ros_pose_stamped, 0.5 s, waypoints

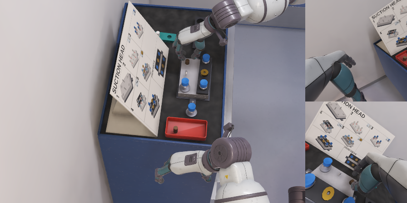R 688 -433 1044, 2 0 -100, 100 -4 2, 20, tips 22 38 153, 34 78 155, 9 78 155. L 683 124 1140, 0 0 -100, -100 0 0, 119, tips 22 14 152, 30 -130 154, 6 -130 154. Base. Camera 709 729 2489, 6 -54 -84, -100 -8 -2
right_pose: {position: {x: 0.6878, y: -0.4328, z: 1.0436}, orientation: {x: 0.721, y: 0.693, z: 0.008, w: 0.009}}
right_gripper: {position: 0.0201}
right_thumb: {thumb_x: 0.0216, thumb_y: 0.0376, thumb_z: 0.1533}
right_index: {index_x: 0.0335, index_y: 0.0784, index_z: 0.1548}
right_middle: {middle_x: 0.0089, middle_y: 0.0779, middle_z: 0.1546}
left_pose: {position: {x: 0.6826, y: 0.1238, z: 1.1400}, orientation: {x: 0.707, y: -0.707, z: 0.000, w: 0.000}}
left_gripper: {position: 0.1190}
left_thumb: {thumb_x: 0.0215, thumb_y: 0.0136, thumb_z: 0.1519}
left_index: {index_x: 0.0299, index_y: -0.1296, index_z: 0.1536}
left_middle: {middle_x: 0.0058, middle_y: -0.1301, middle_z: 0.1545}
base: {forward: 0.0000, left: 0.0000, turn_left: 0.000}

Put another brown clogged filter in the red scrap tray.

right_pose: {position: {x: 0.6876, y: -0.4327, z: 1.0178}, orientation: {x: 0.721, y: 0.693, z: 0.011, w: 0.013}}
right_gripper: {position: 0.0101}
right_thumb: {thumb_x: 0.0216, thumb_y: 0.0420, thumb_z: 0.1532}
right_index: {index_x: 0.0335, index_y: 0.0724, index_z: 0.1548}
right_middle: {middle_x: 0.0089, middle_y: 0.0735, middle_z: 0.1546}
left_pose: {position: {x: 0.6826, y: 0.1236, z: 1.1400}, orientation: {x: 0.707, y: -0.707, z: 0.000, w: 0.000}}
base: {forward: 0.0000, left: 0.0001, turn_left: 0.000}
